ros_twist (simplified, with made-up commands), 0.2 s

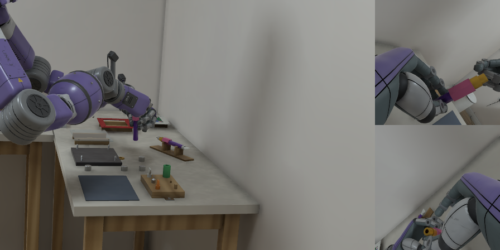R 464 59 228, 14 96 -25, 89 -23 -38, 22, tips 15 21 124, 15 72 126, 6 44 74, -10 40 66. L 477 116 151, -40 -88 -27, -92 39 7, 7, tips 15 -35 123, 25 -57 125, 7 -58 125, -10 -42 56. Base. Camera 217 -1682 528, 22 96 -20, 97 -21 8

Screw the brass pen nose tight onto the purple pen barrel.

right_twist: {linear: {x: -0.006, y: 0.053, z: 0.010}, angular: {x: 0.42, y: -1.01, z: 0.27}}
right_gripper: {position: 0.013}
right_thumb: {thumb_x: 0.000, thumb_y: 0.019, thumb_z: -0.002}
right_index: {index_x: 0.000, index_y: -0.020, index_z: -0.005}
right_middle: {middle_x: -0.001, middle_y: 0.001, middle_z: -0.006}
right_ring: {ring_x: 0.000, ring_y: 0.000, ring_z: 0.000}
left_twist: {linear: {x: -0.001, y: 0.053, z: 0.036}, angular: {x: -0.27, y: -0.13, z: -0.11}}
left_gripper: {position: 0.000}
left_thumb: {thumb_x: 0.000, thumb_y: 0.000, thumb_z: 0.000}
left_index: {index_x: 0.000, index_y: 0.000, index_z: 0.000}
left_middle: {middle_x: 0.000, middle_y: 0.000, middle_z: 0.000}
left_ring: {ring_x: 0.000, ring_y: 0.000, ring_z: 0.000}
cmd_vel: {linear: {x: 0.000, y: 0.000}, angular: {z: 0.00}}
